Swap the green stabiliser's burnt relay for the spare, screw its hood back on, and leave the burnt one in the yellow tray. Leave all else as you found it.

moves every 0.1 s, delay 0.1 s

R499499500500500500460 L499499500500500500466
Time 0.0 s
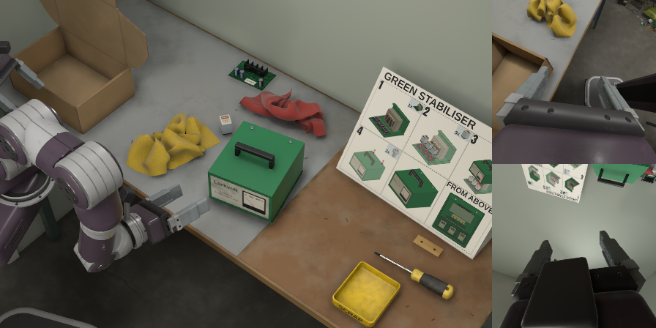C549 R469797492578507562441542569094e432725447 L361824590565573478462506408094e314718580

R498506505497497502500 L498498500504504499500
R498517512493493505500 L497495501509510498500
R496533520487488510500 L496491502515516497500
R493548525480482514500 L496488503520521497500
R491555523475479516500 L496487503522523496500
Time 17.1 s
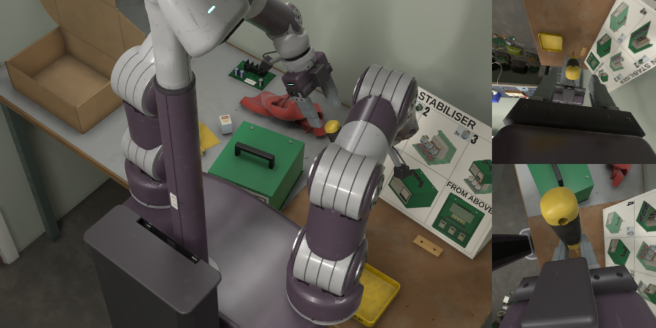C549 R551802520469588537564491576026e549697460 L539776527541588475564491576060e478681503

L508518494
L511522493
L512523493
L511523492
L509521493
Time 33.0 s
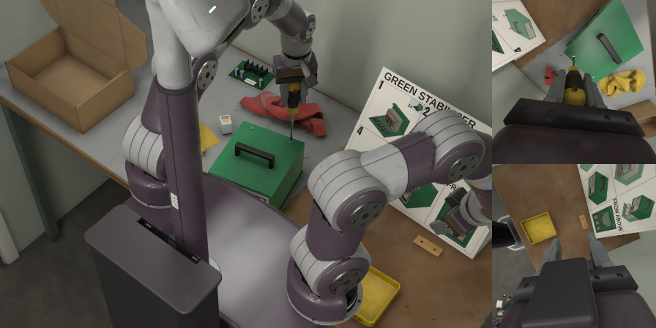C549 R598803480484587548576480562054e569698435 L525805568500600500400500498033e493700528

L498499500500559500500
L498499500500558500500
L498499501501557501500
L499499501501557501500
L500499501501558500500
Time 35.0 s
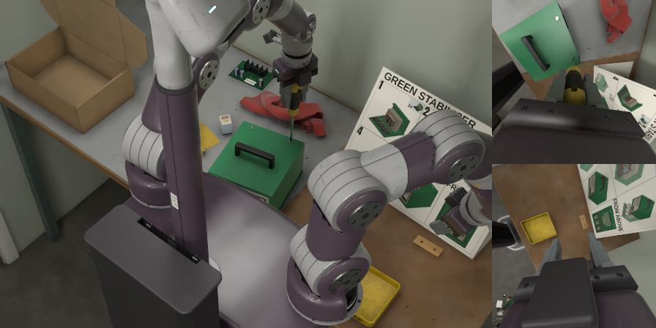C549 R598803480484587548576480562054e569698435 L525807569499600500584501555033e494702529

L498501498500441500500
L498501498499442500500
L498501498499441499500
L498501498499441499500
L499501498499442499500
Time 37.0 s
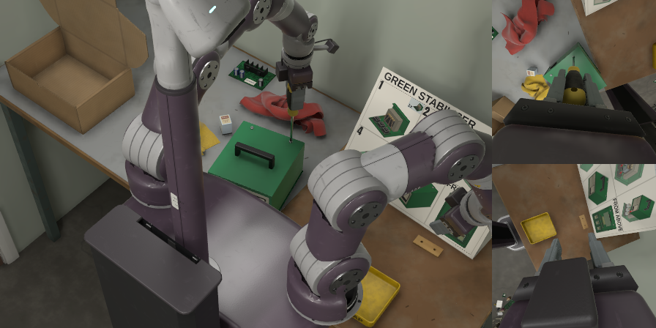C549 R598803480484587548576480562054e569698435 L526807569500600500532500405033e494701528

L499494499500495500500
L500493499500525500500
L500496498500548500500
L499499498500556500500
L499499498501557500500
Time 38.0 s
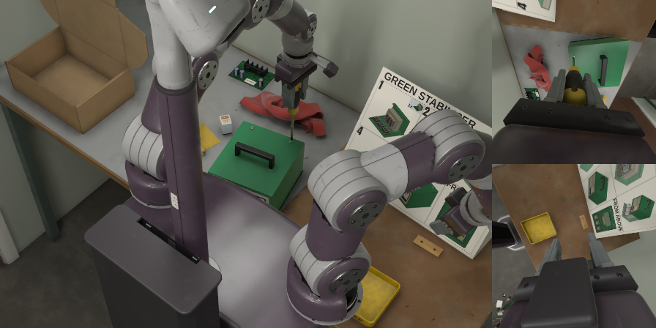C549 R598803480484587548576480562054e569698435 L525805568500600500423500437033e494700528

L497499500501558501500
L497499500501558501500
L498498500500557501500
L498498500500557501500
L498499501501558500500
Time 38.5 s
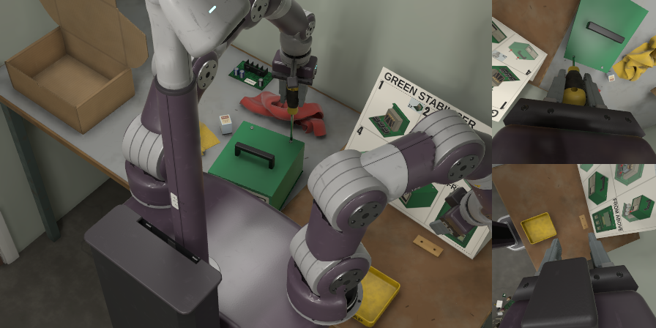C549 R598803480484587548576480562054e569698435 L525805568500600500409500541033e493700528

L498500501501558500500
L498499501501557501500
L499499501500558501500
L500499501500558500500
L500499501501558500500
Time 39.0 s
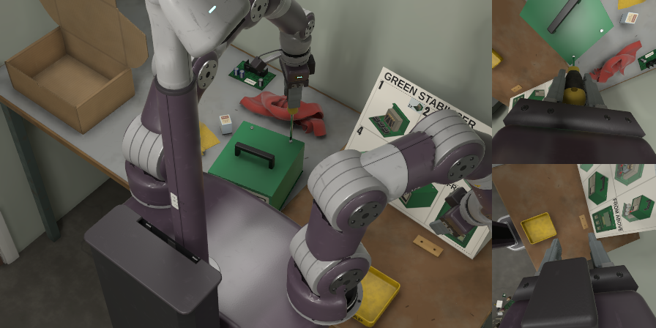C549 R598803480484587548576480562054e569698435 L524805569500600500496500600033e493700528

L500499501501558500500
L500499500501558501500
L500499500501554501500
L500499499500533500500
hold
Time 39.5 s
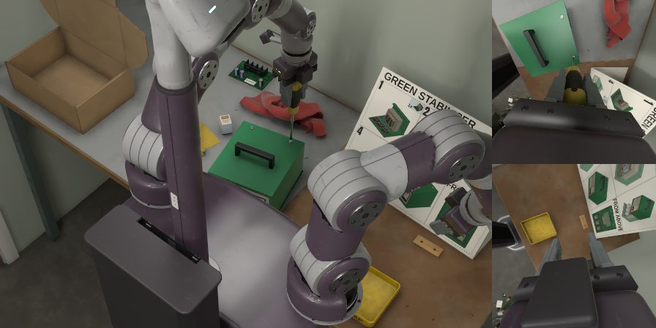C549 R598803480484587548576480562054e569698435 L525805569499600500587501550033e494701528

hold
L499499500500500500500
hold
hold
L499502499
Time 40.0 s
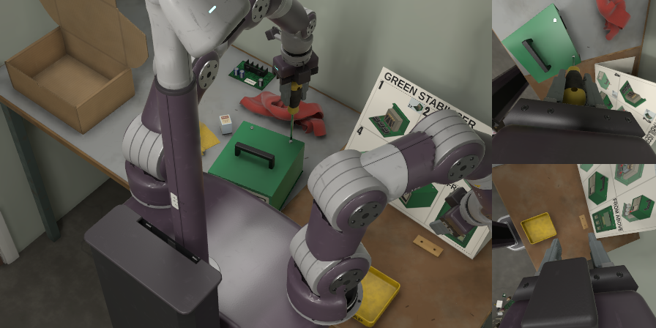C549 R598803480484587548576480562054e569698435 L525805570500600500591501541033e494701529

L498505499500496500500
L498503499500475499500
L497500499500453499500
L498500498500444500500
L498500498499442500500
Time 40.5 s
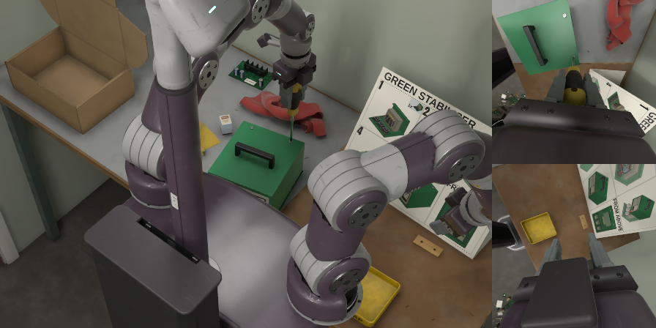C549 R598803480484587548576480562054e569698435 L525807569500600500577500564033e494701529

L498500498499442499500
L498500498499442499500
L499500497499441499500
L499500497499441499500
L500500497499442499500
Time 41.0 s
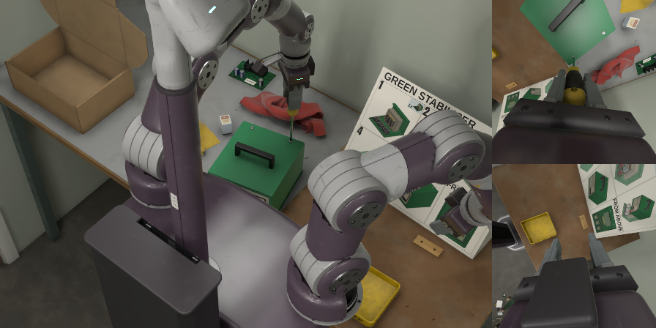C549 R598803480484587548576480562054e569698435 L524807569500600500467500594033e493701528

L500500498499442499500
L500500498499442499500
L500500498499441499500
L501500498499442499500
L501500499499443499500
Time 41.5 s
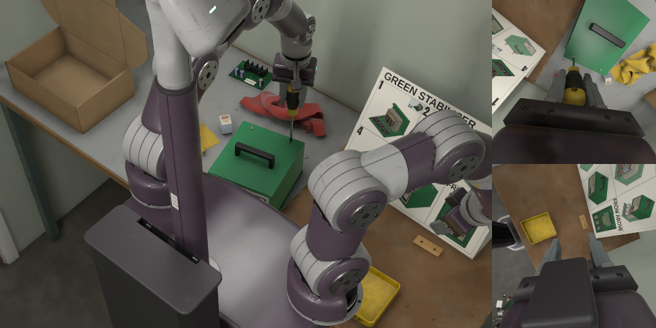C549 R598803480484587548576480562054e569698435 L525807568500600501402499522033e494700528

L500500499499443498500
L500500499499442498500
L501500500499442499500
L501500500499442499500
L500500500500441499500
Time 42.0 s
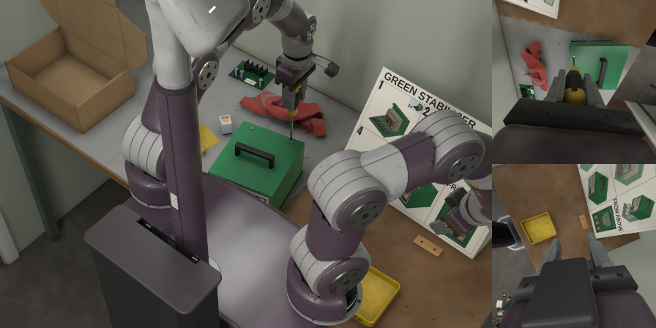C549 R598803480484587548576480562054e569698435 L525807568500600500446500416033e494701528

L500500500500442499500
L499500501500442499500
L499499501499446499500
L499496500500468499500
L499493499500496499500
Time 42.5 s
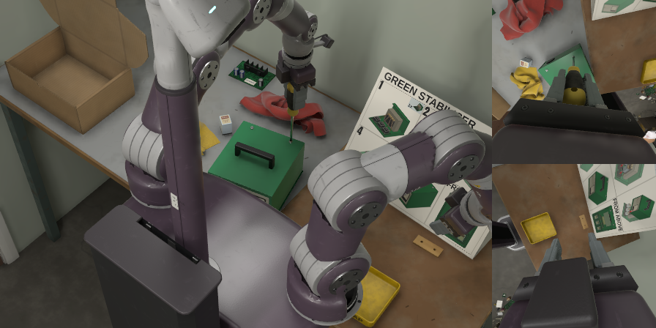C549 R598803480484587548576480562054e569698435 L526806569500600500550500413033e494701529

L500493498500526500500
L499497498500547500500
L499499498500556500500
L499499498501558500500
L498499498501558501500
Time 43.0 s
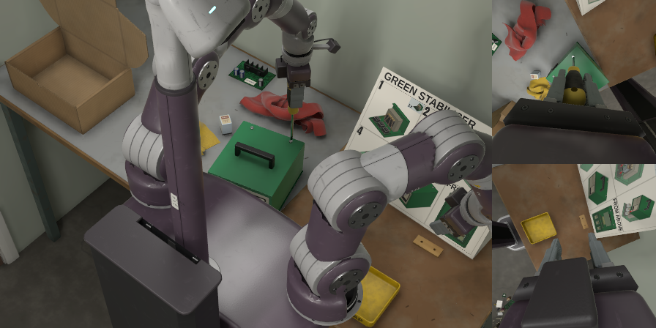C549 R598803480484587548576480562054e569698435 L526805568500600500500500400033e494700528

L498499498500557501500
L498499498500557500500
L497499499500558500500
L497499500501558501500
L498499500501557501500
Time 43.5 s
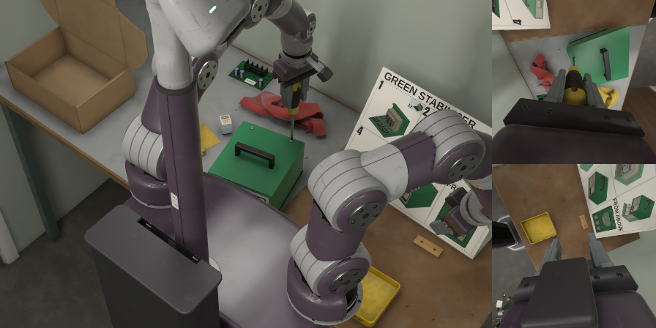C549 R598803480484587548576480562054e569698435 L525805568501600500416500446033e493699528

L498499500500558501500
L497499500500558501500
L497499501500558500500
L498499501501558500500
L499498501501558500500
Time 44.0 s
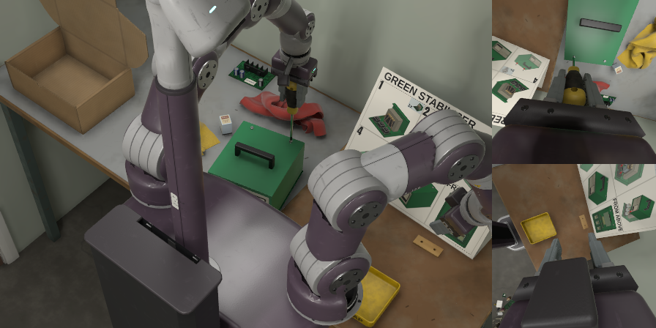C549 R598803480484587548576480562054e569698435 L524805568500600500414500551033e493700528

L499498500501557501500
L499499501501558501500
L499499501500558501500
L499499501500557501500
L500499501501558500500
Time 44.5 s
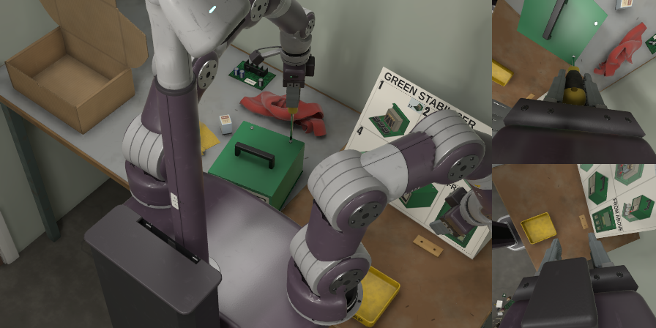C549 R598803480484587548576480562054e569698435 L524805569500600500518500598033e493700528

L501499500501558500500
L500499500500554500500
L500499500500533500500
L499499499501512500500
L499499499
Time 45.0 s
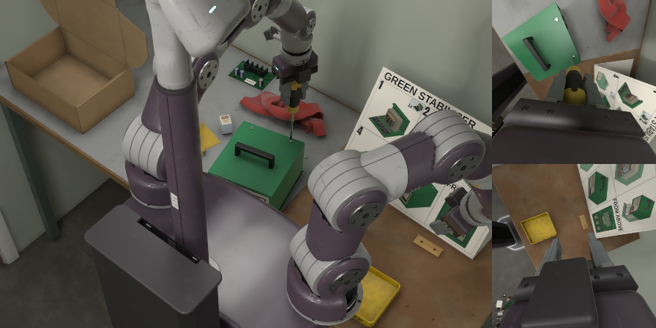C549 R598803480484587548576480562054e569698435 L525805570500600499589501545033e494700529

hold
hold
L499503499
L499506499500495500500
L499504499499475499500
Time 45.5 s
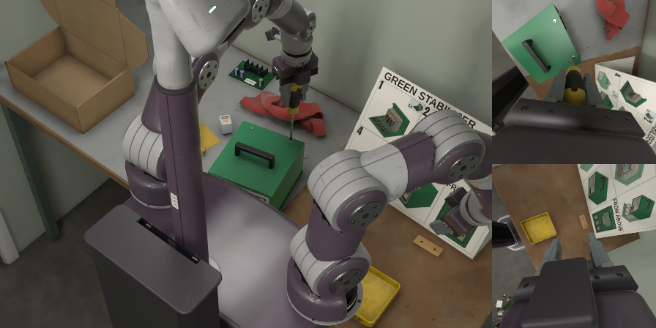C549 R598803480484587548576480562054e569698435 L525806569500600500591500542033e494701529

L498500498499454499500
L497500498500443499500
L498500498499441499500
L498500498499442499500
L499500497499442499500
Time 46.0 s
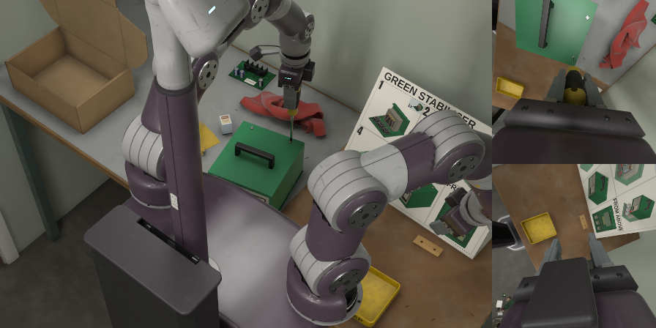C549 R598803480484587548576480562054e569698435 L524806569500600500521500598033e494701529

L499500497499442499500
L499500497499442499500
L500500498499442499500
L500499498498441499500
L500499498498441499500
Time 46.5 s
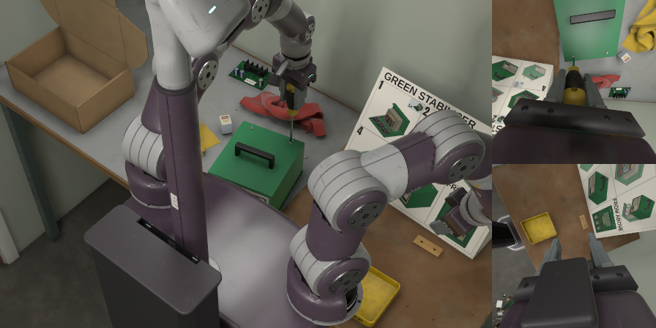C549 R598803480484587548576480562054e569698435 L524806568500600501422499562033e494700528

L500499498499442499500
L501499498499442499500
L501499498499442499500
L501499499499443499500
L500499499499441498500
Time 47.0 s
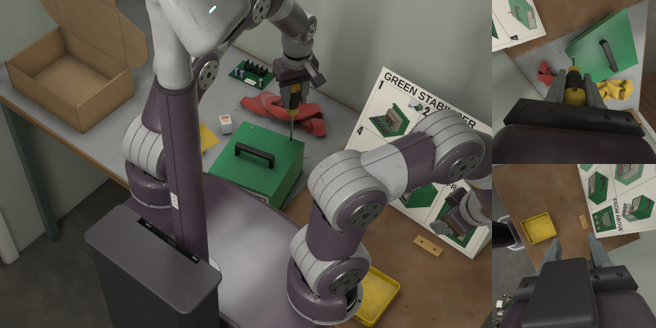C549 R598803480484587548576480562054e569698435 L525806568499600500405499468033e494700528

L500499499500442498500
L500499499500442499500
L500499500499442499500
L500499501499442499500
L500499501499441499500
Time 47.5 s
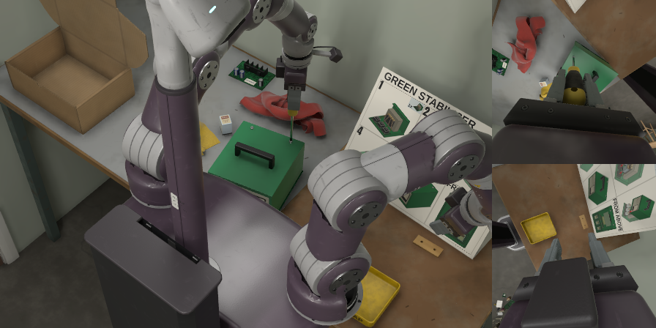C549 R598803480484587548576480562054e569698435 L526806568500600501487501401033e494701528

L499499500500446499500
L499499499500467499500
L499499499500489499500
hold
L500499499499500500500
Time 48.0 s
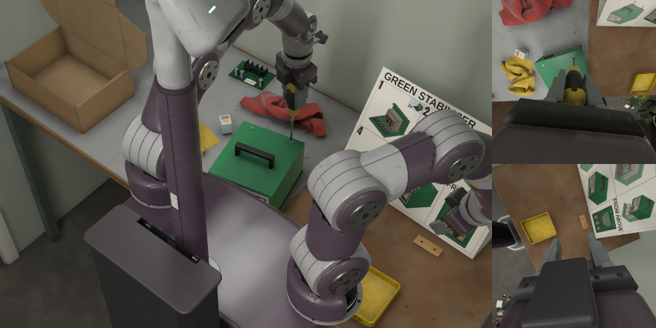C549 R598803480484587548576480562054e569698435 L525806569500600501558501419033e494701528

hold
L499499499
hold
L499496499500502499500
L499493499500507500500
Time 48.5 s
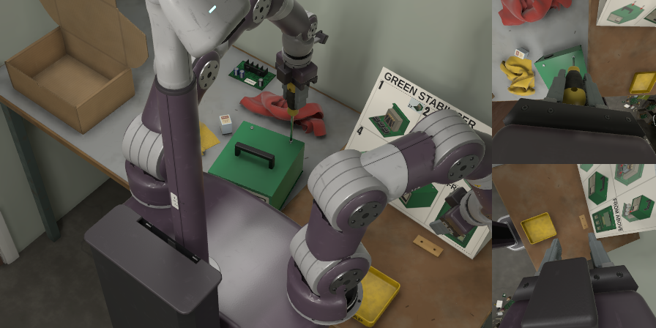C549 R598803480484587548576480562054e569698435 L526806569500600500558500419033e494701528

L500494498500526500500
L500497498500547500500
L499499498500556501500
L498499498501558501500
L498499498500558500500
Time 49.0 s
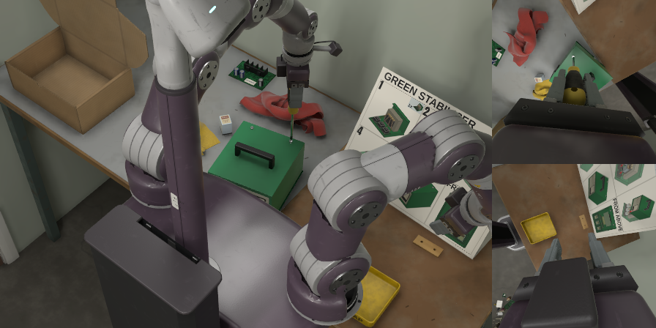C549 R598803480484587548576480562054e569698435 L526805568500600500501500400033e494700528

L498499498500558500500
L498499499500558500500
L498499499500558501500
L498499499501558501500
L498499499501558500500
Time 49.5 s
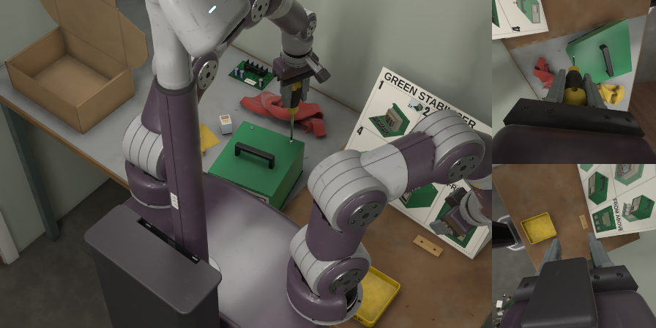C549 R598803480484587548576480562054e569698435 L525805568500600500406500465033e494699528

L497498500500557500500
L497498500500558501500
L498499501501558501500
L498499501501558501500
L498499501500557501500
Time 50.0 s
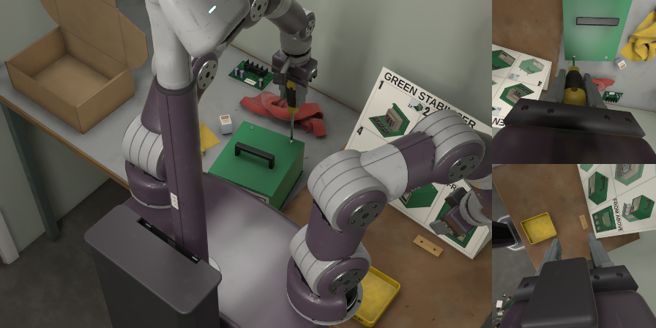C549 R598803480484587548576480562054e569698435 L524805568500600500428500569033e493699528

L499499501500557500500
L499499501501558500500
L499499501501558500500
L500499500501558501500
L500499500501558501500
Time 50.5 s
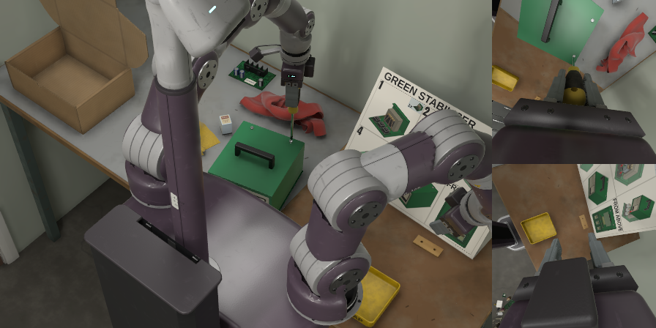C549 R598803480484587548576480562054e569698435 L524805569500600500529500596033e493700528

L500499500500558500500
L500499500500553500500
L500499500501533500500
hold
L499499499500502500500
